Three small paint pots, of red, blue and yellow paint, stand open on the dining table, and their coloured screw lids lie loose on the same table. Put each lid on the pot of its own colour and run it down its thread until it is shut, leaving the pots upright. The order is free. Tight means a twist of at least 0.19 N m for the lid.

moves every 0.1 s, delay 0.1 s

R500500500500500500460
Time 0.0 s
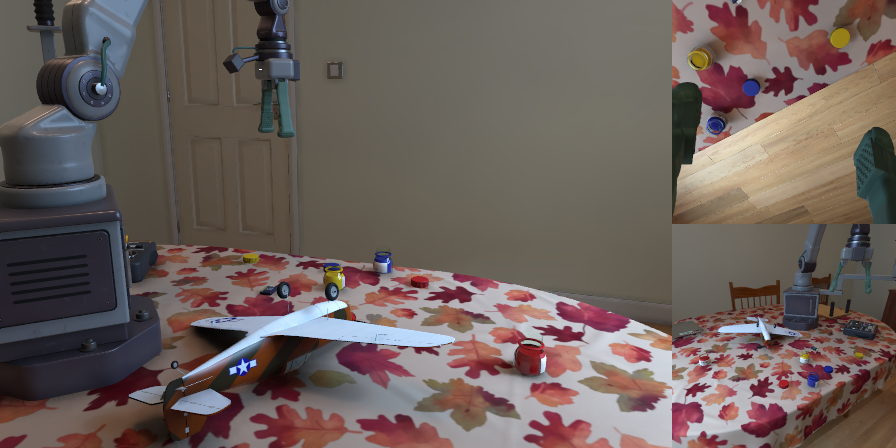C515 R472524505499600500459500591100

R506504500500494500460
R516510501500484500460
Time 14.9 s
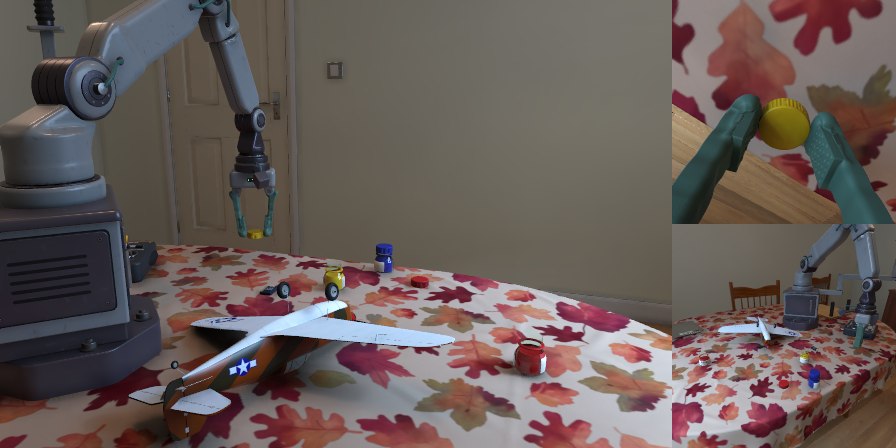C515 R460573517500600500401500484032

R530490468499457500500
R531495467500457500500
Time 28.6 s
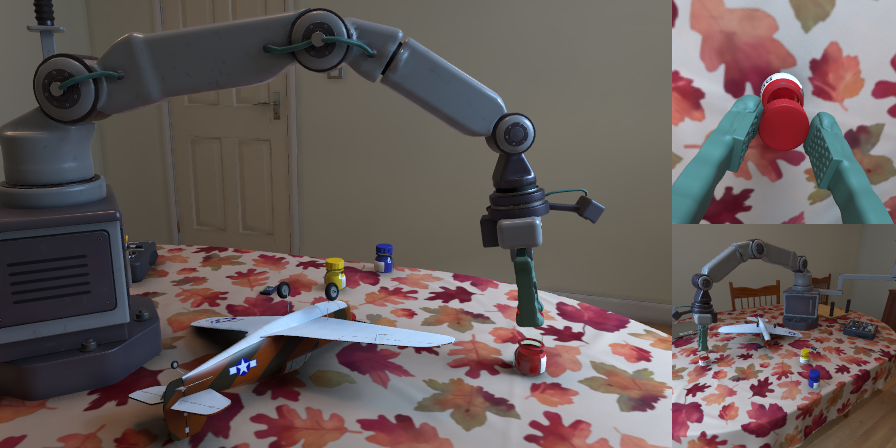C515 R560573408516598494466500406030

R501508499
R500506500
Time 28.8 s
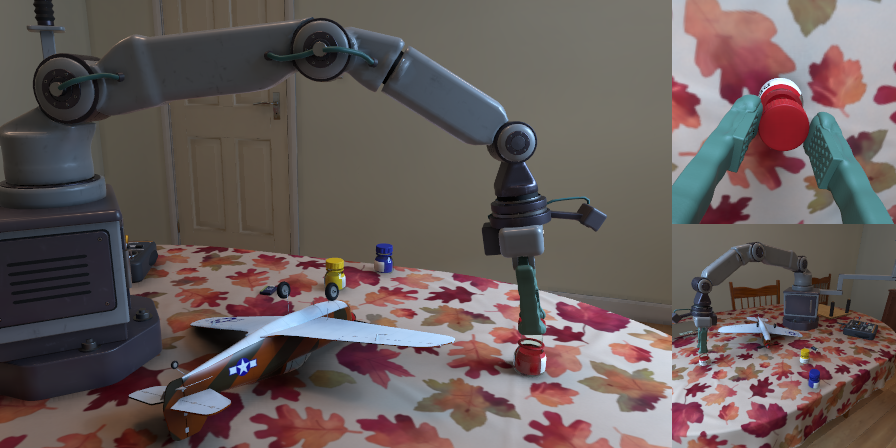C515 R561575408517598493466500406030

R500505500
R500504500
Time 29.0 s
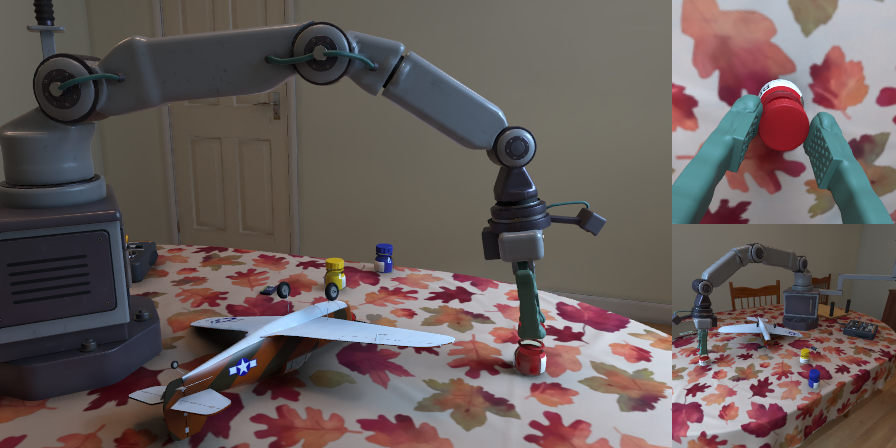C515 R561576408517598493466500406030

hold
hold
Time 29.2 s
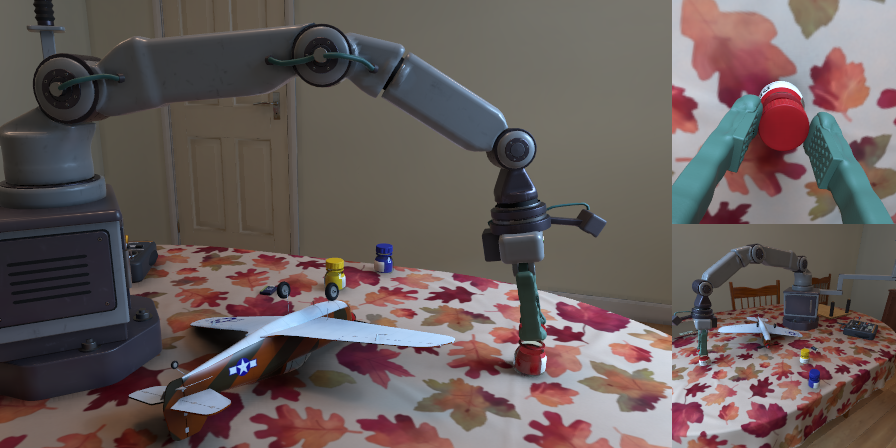C515 R561577408517598493466500406030

R499501500
R499499500
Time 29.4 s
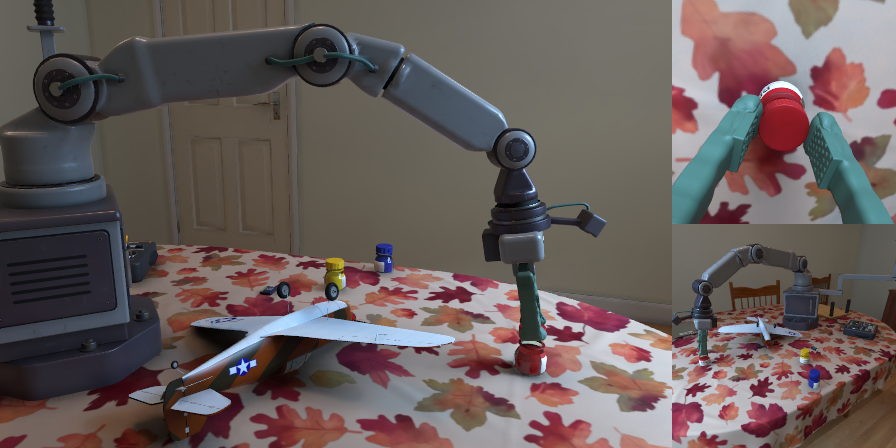C515 R561577408517598493466500406030

R500499500
hold
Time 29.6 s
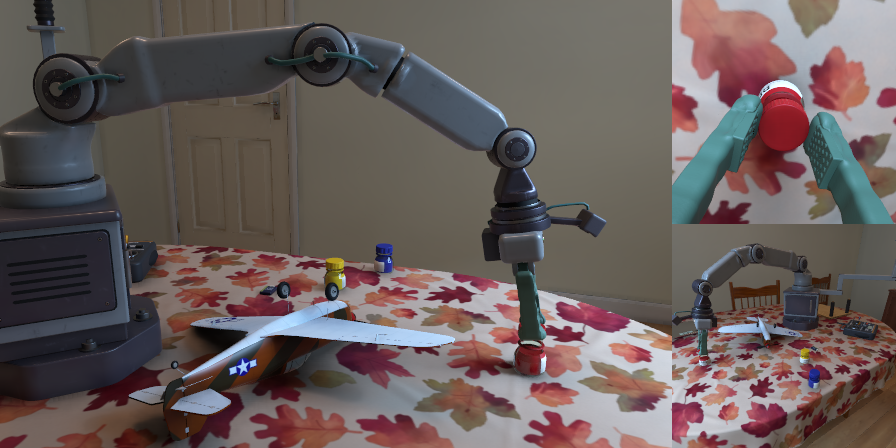C515 R561576408517598493466500406030

R500502500
R501504500
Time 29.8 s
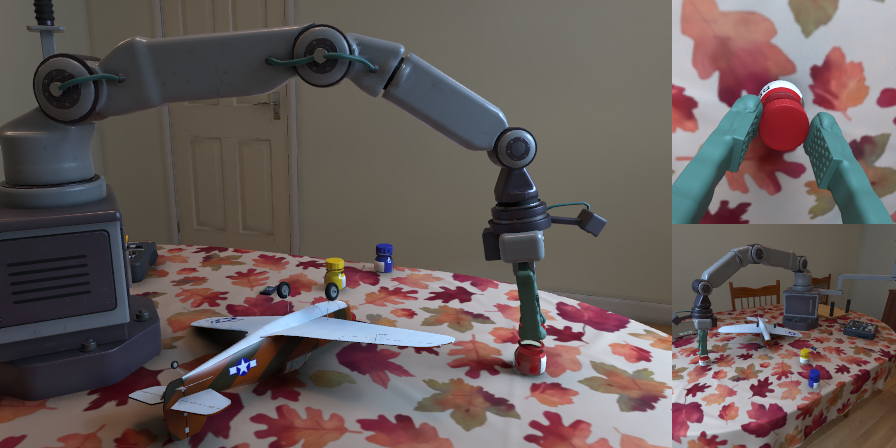C515 R561576408517598493466500406030

hold
R500501500
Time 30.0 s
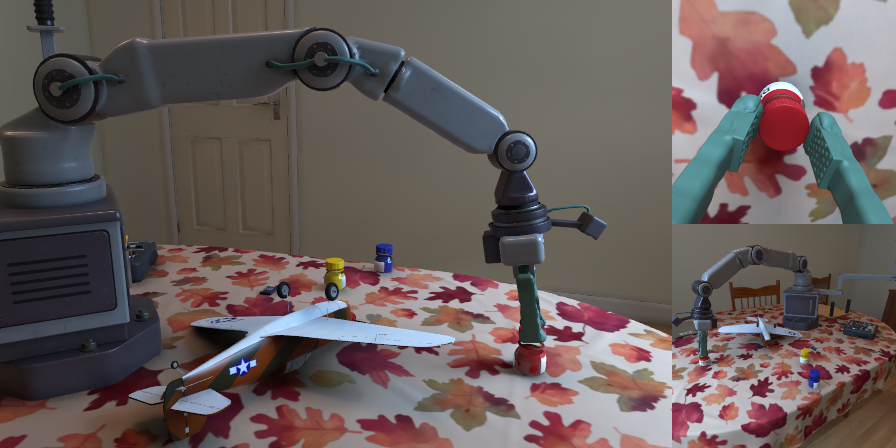C515 R561578408517598493466500406030

hold
hold
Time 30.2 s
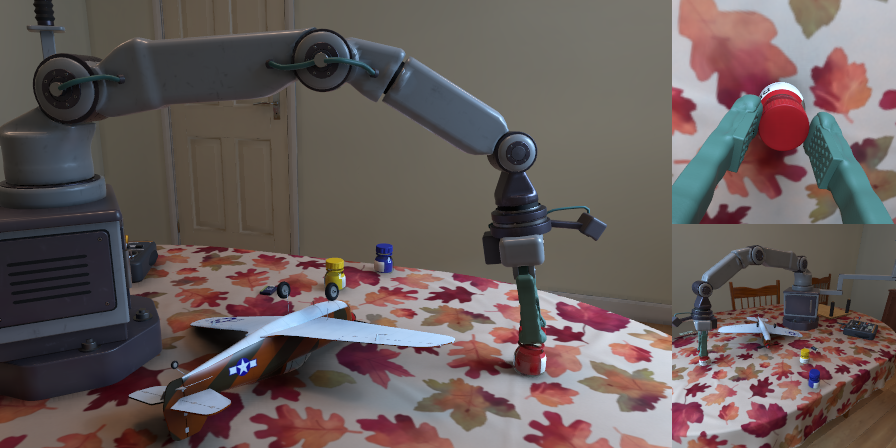C515 R561578408517598493466500406030

R500501500
R499502500
R491502501
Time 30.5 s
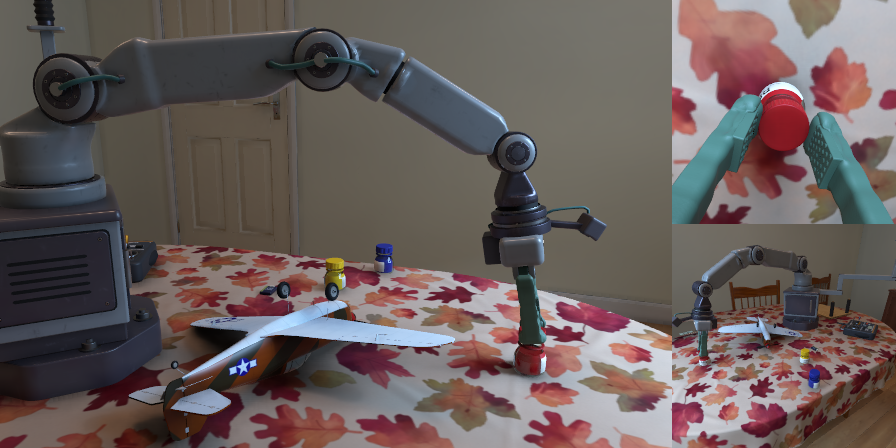C515 R561578408517598493466500406030

R483502502
R479502502
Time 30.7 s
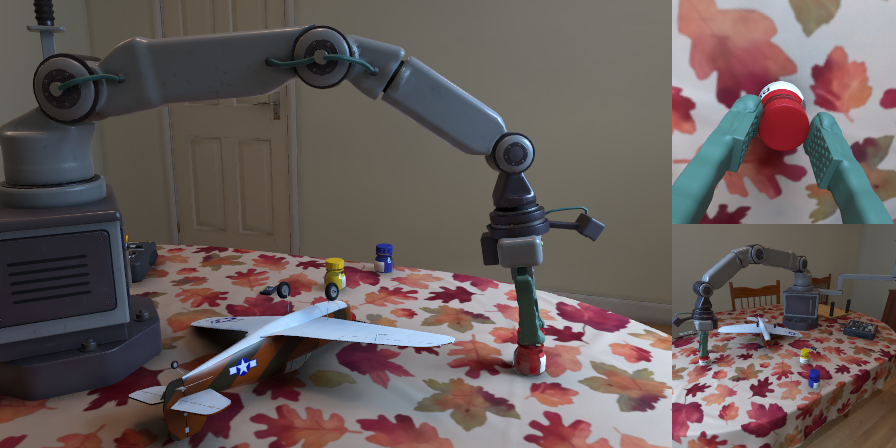C515 R560578408517598493466500406030

R481502502
R488502501
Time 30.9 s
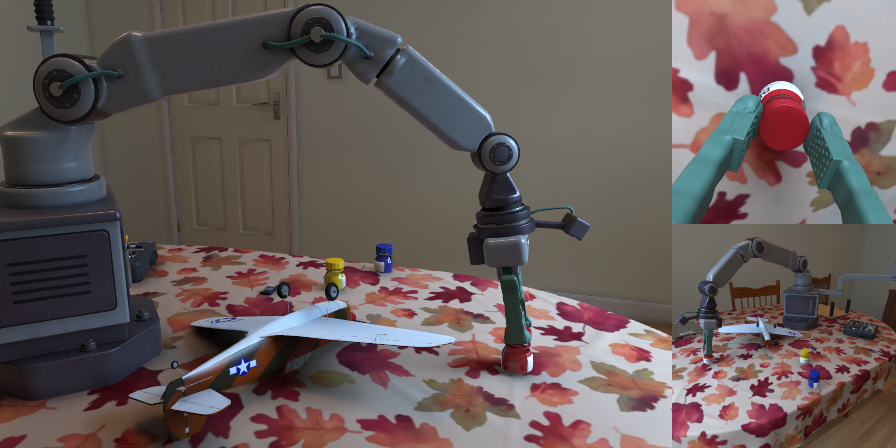C515 R556578408518598493465500406030

R495502501501500501517
hold
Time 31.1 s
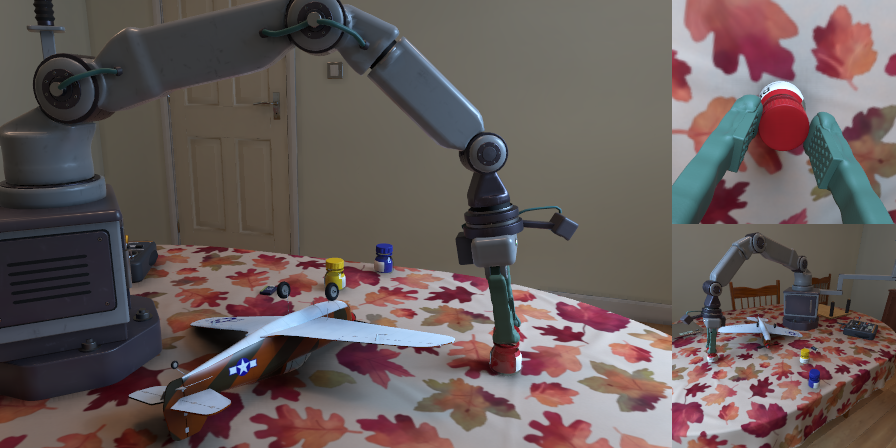C515 R553578408517598493465500406030

R499502500500500501500
hold
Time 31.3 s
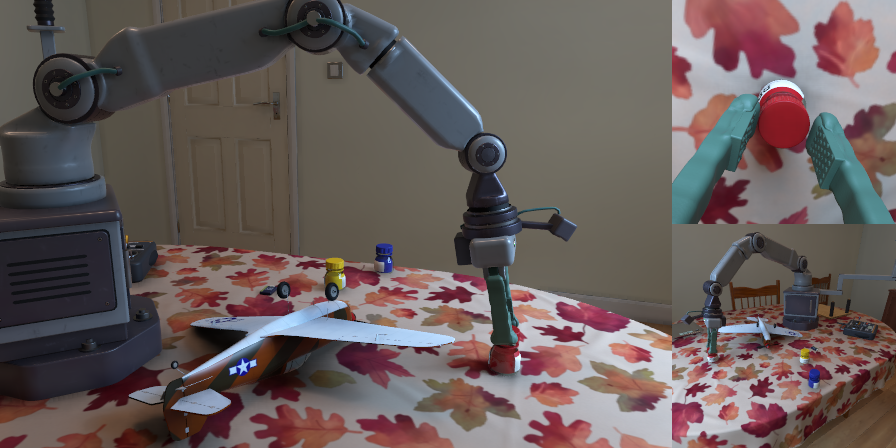C515 R552578409517598494465500406040

R500500500500500501500
R501500500502499505500
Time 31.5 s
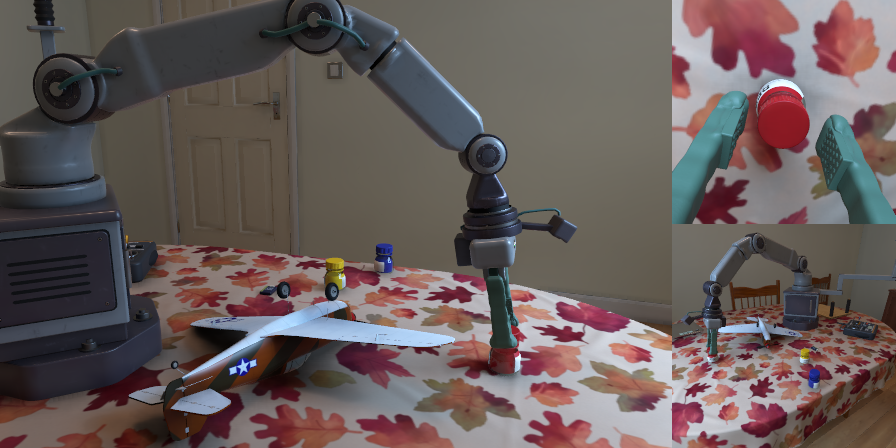C515 R552578408516598494465500406047

R500500500503498509500
R500500500503498510500
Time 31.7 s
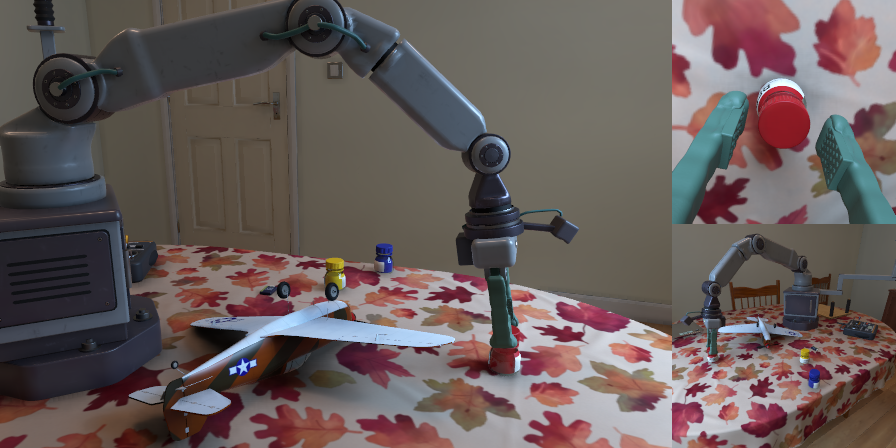C515 R553578409513599495466500406047

R500500500503498510500
R500500500503498507500
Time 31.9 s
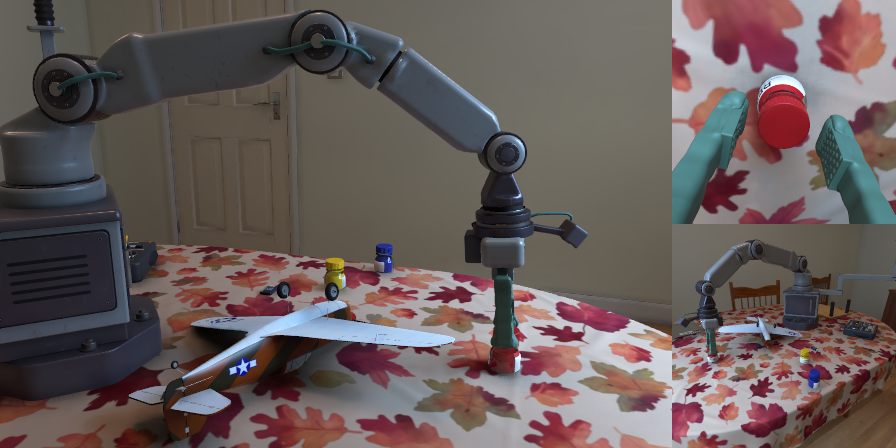C515 R553578409506600497468499405047

R499500500501499502460
R500500500500500500460
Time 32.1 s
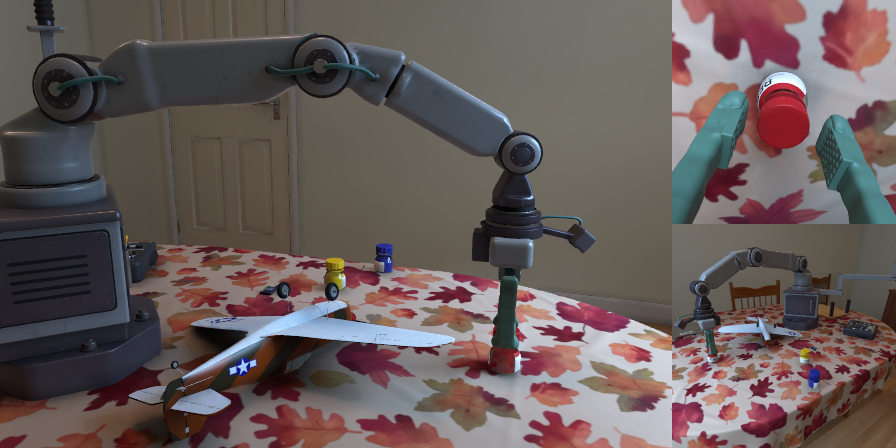C515 R553578409500600500469500405047

R501500500500500500460
R500500500500500500463
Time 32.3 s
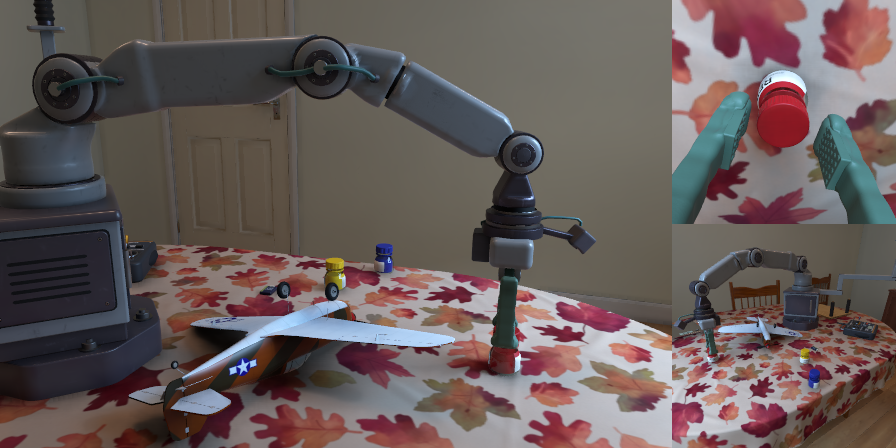C515 R552578409500600500469500405037

hold
hold
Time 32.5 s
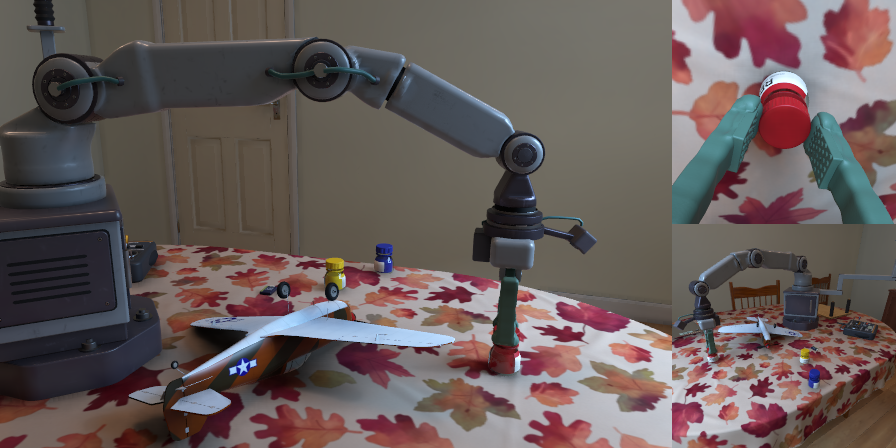C515 R552578409500600500469500405030

hold
hold
R500503500500510500500
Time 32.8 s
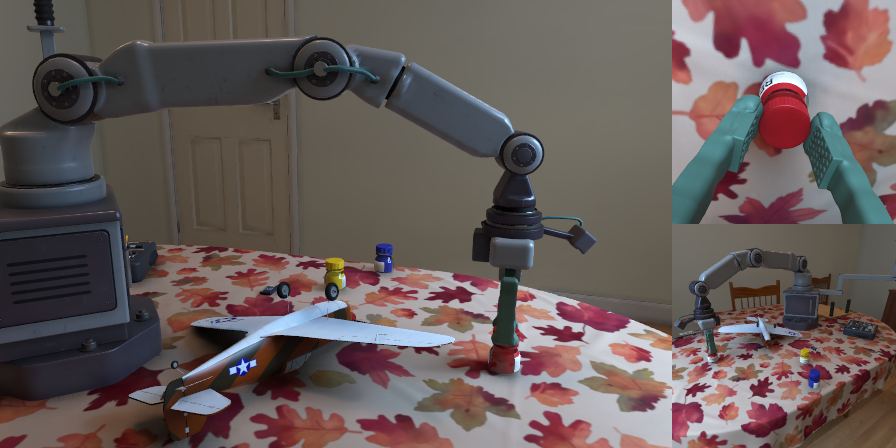C515 R552578409500600500469500405030

R500505500500522500500
R499507501500536500500
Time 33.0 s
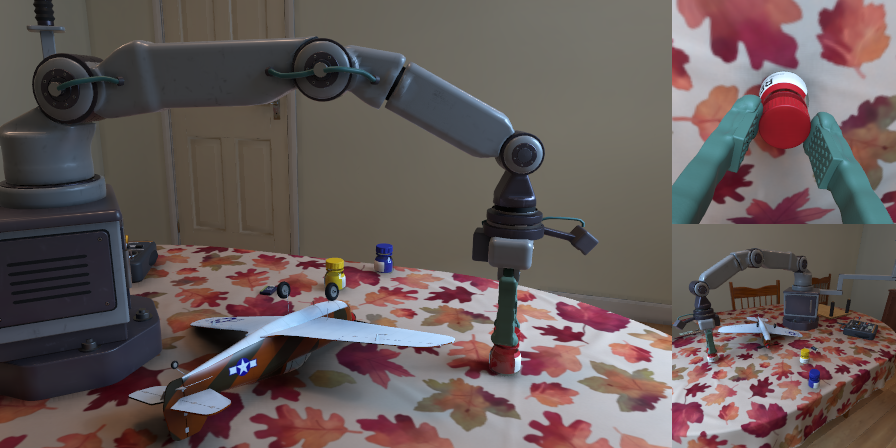C515 R553578409500600500460500409030

R499507501500549500500
R499508501501555499500
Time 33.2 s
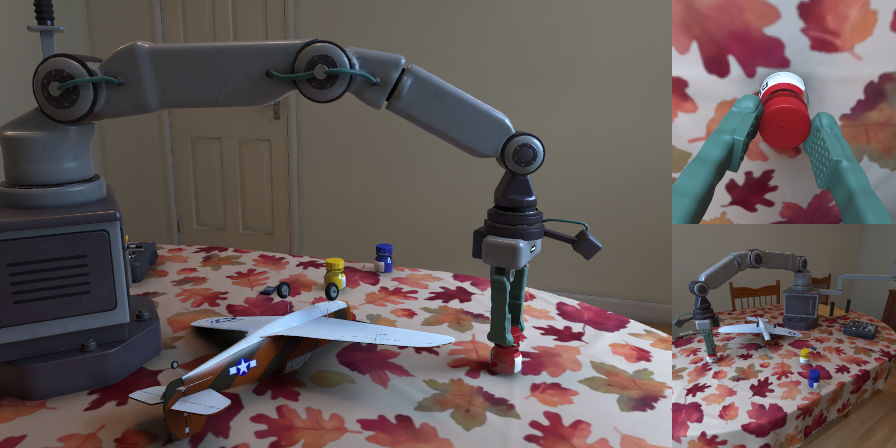C515 R553578409500600499434499425030

R499508501501556499500
R499508501500556500500
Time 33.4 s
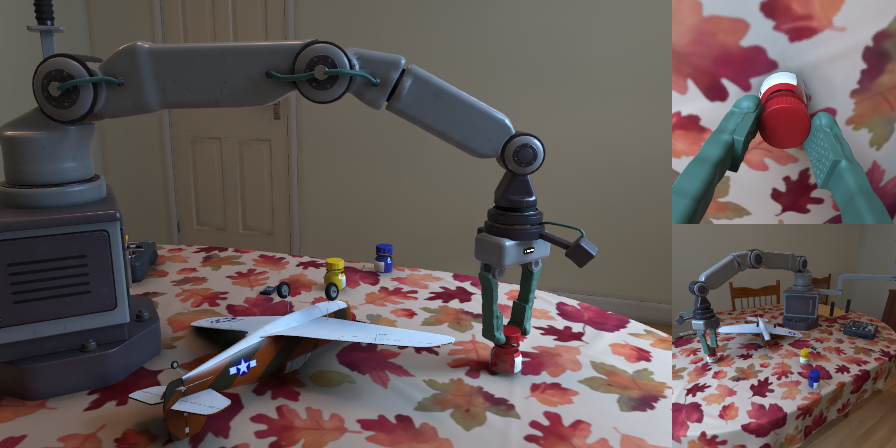C515 R553579409500600500409500458030

R499508501500556500500
R499508500500557499500
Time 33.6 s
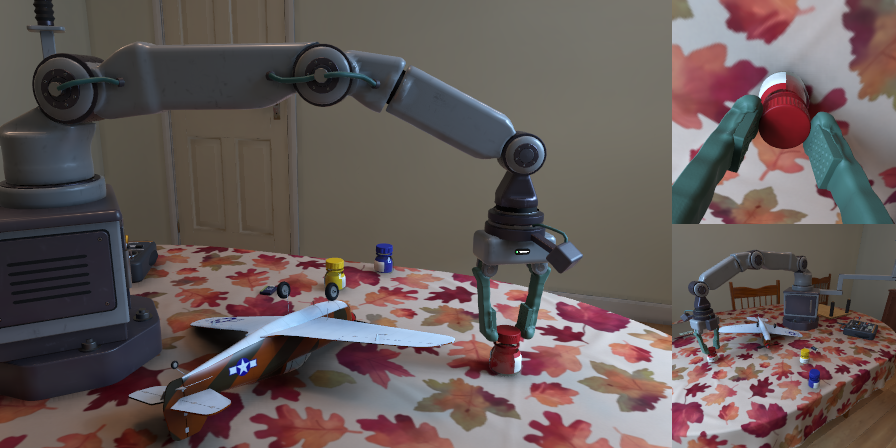C515 R553579409499600500400499498030

R500508500501557499500
R500508500501556499500
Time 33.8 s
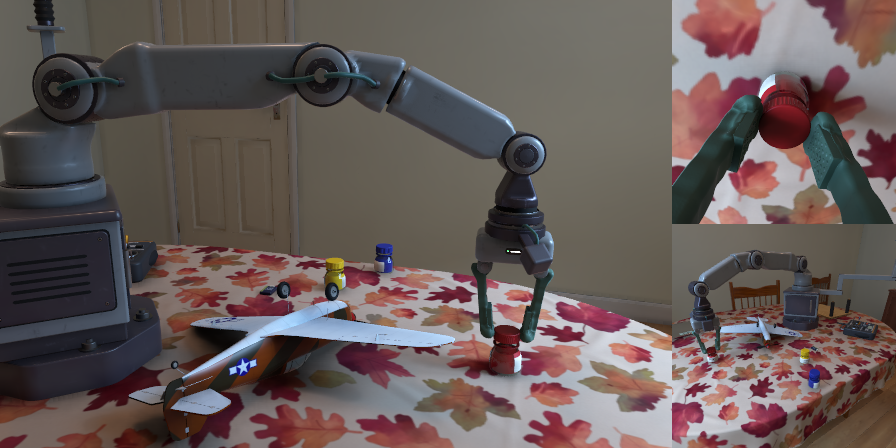C515 R553579409500600500408500539030

R499508500500556499500
R499508499500557500500
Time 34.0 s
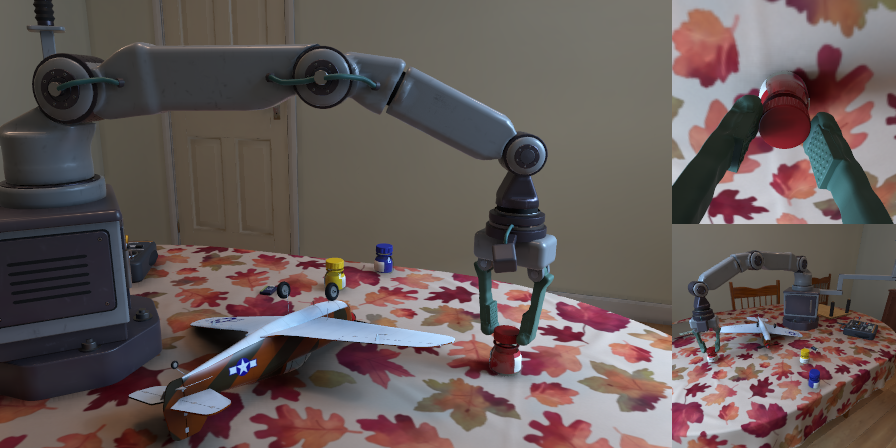C515 R553579409500600501431500573030

R499508499500557500500
R499509499500557500500
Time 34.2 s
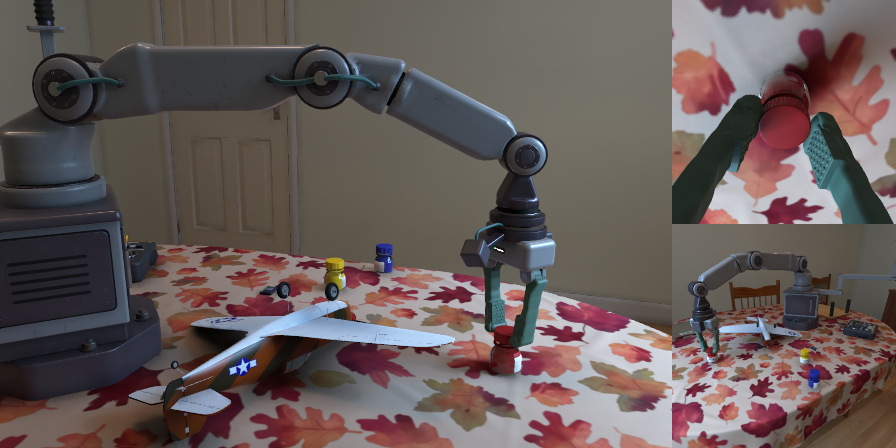C515 R553579409500600501467499595030

R498510499499556500500
R498511499499556500500
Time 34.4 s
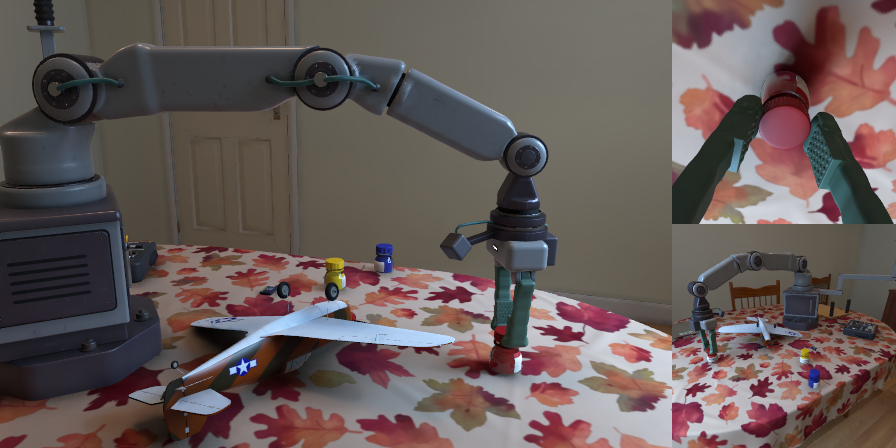C515 R554579408500600501509499600030

R497512499500556500500
R497513500500557500500
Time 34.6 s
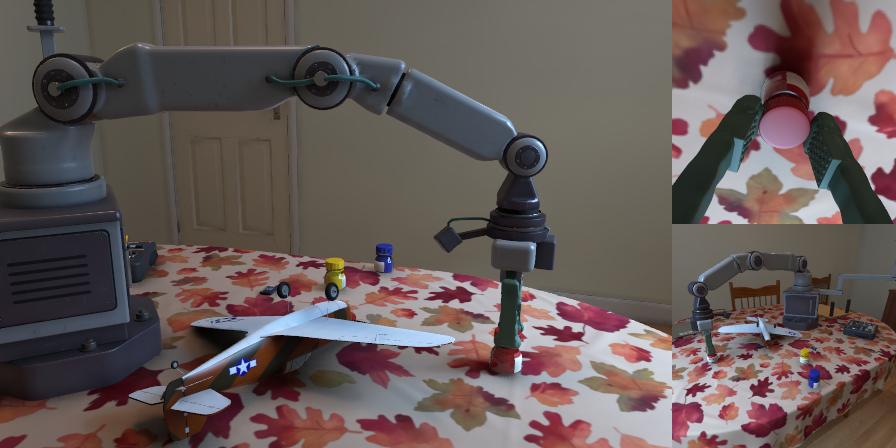C515 R554579408501600500548499588030

R497514500500557500500
R496515500500556500500
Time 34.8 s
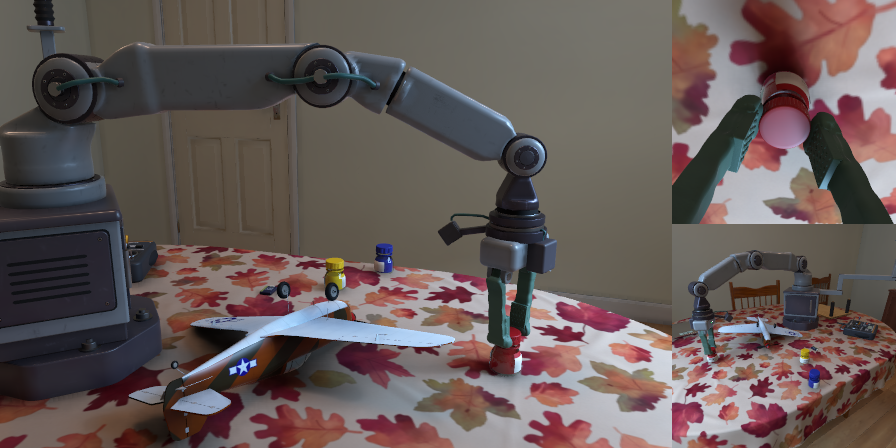C515 R553579408501600500580499560030

R496515500500555500500
R496515500501548500500
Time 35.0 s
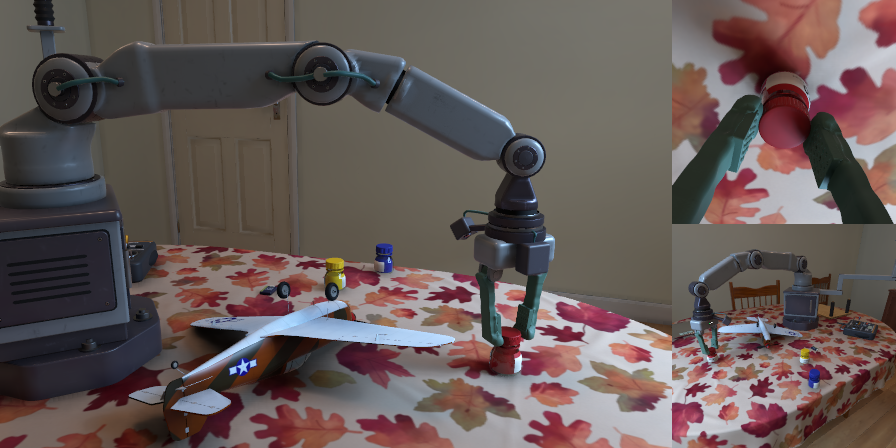C515 R553579408501600500597499523030

R496516500501540500500
R497516500500536501500
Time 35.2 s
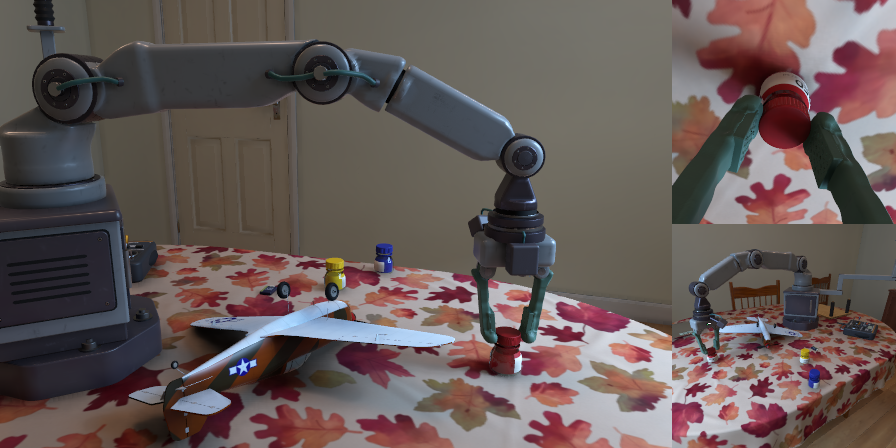C515 R553579408501600500600499490030

R496516500500534501500
R495516500500526501500
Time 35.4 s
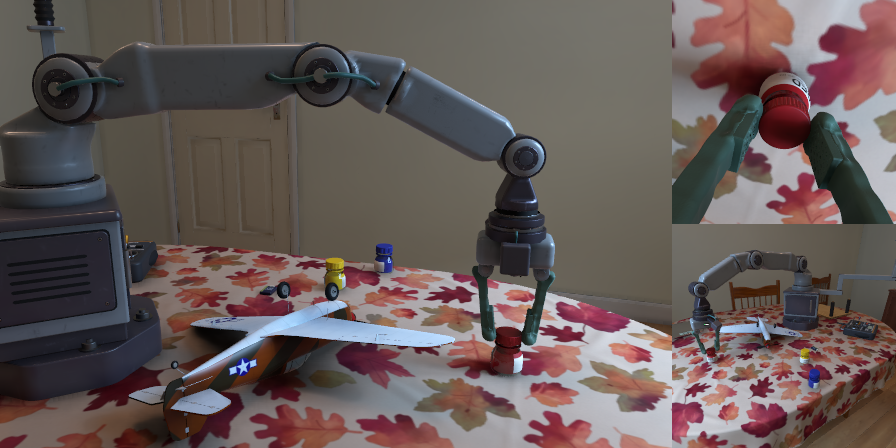C515 R554579408501600500594499465030

R495516500500518501500
R494515500500514501500
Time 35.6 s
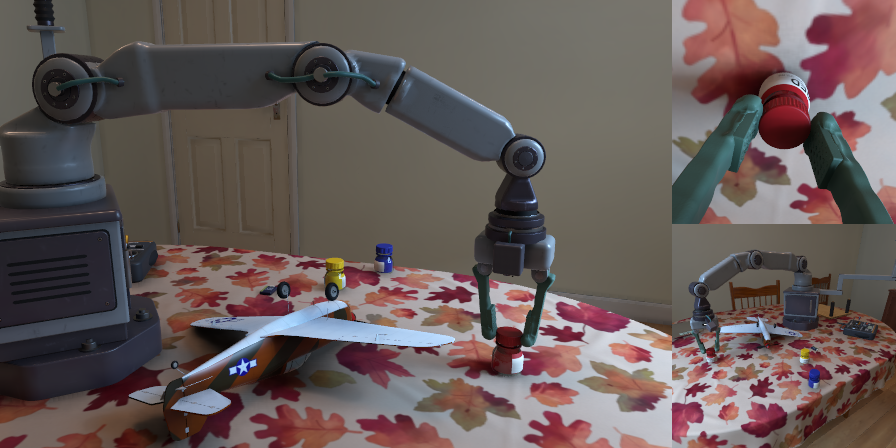C515 R554579408501600500587499450030

R494515500500513502500
R494515501500513502500
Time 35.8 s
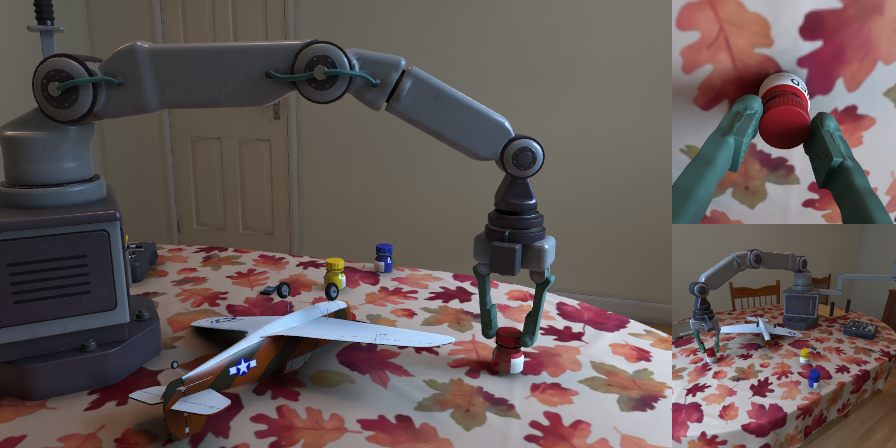C515 R553579408502600500582498442030

R494516501500512501500
R494516501501512502500
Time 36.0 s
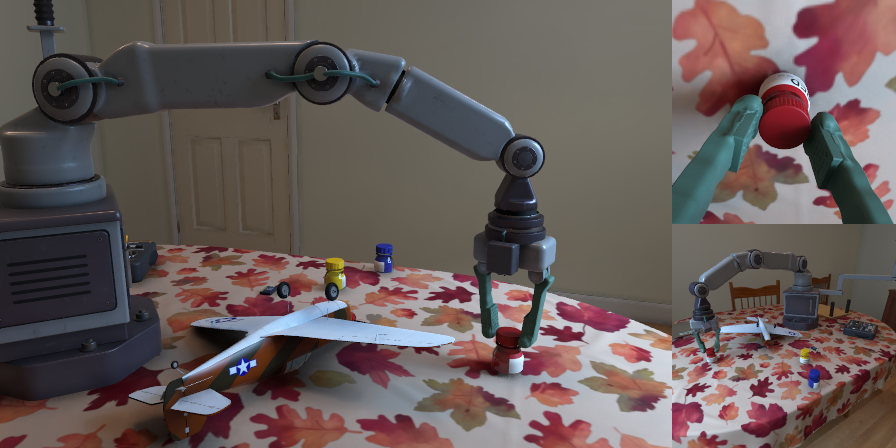C515 R553579408502600499576498435030

R495516501501512502500
R500500500500499500500
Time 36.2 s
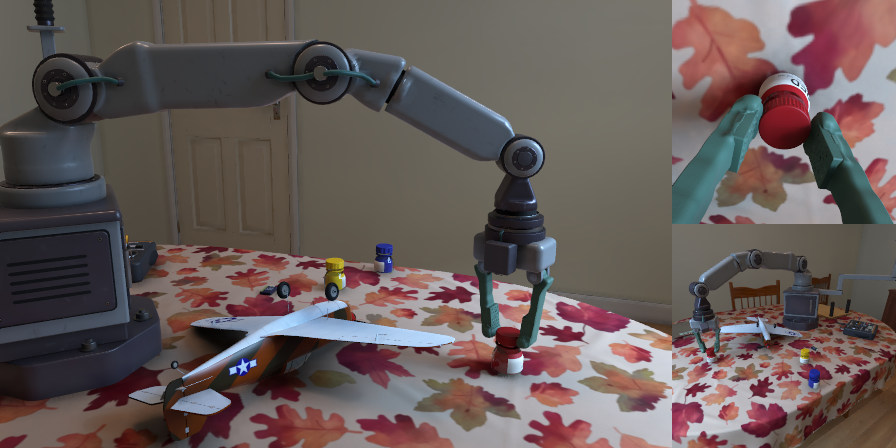C515 R553579408501600500571499429030

hold
hold
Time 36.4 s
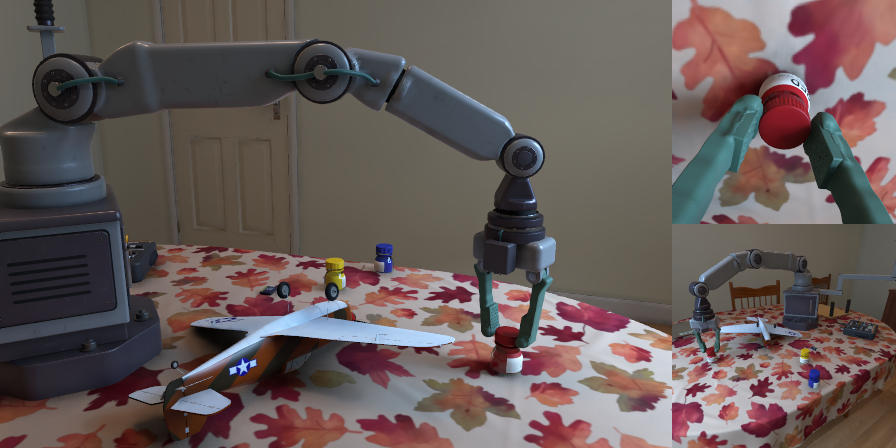C515 R554579408502600500573499431030

hold
hold
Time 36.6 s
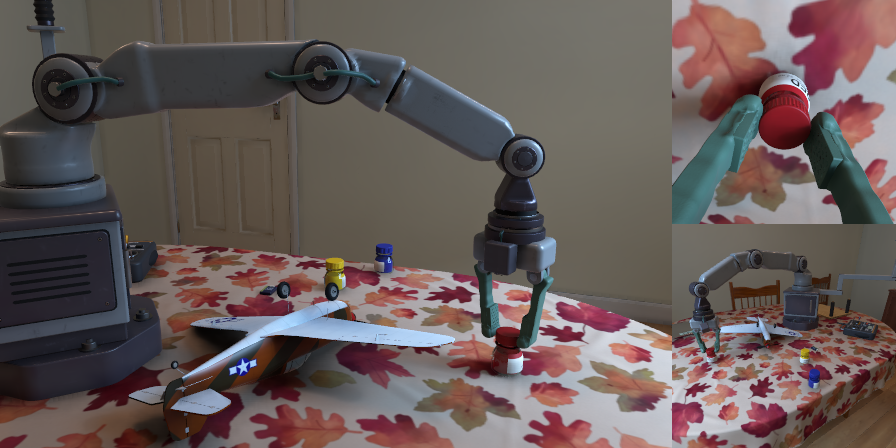C515 R553579408501600500573499431030

R500500500500500500523
hold
